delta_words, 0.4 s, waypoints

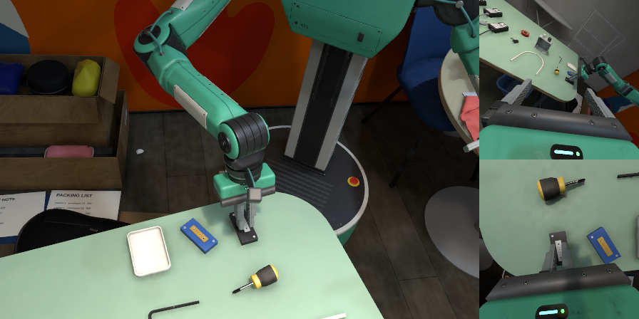R 82 793 514, 11 96 -24, -93 2 -36, 11. L 475 569 479, -88 38 -30, -44 -37 82, 110. Camera 828, 7 76 65, 100 -9 0

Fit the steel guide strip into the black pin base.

R down 5 near 1 tipaway 0 close 11 L right 0 tipaway 0
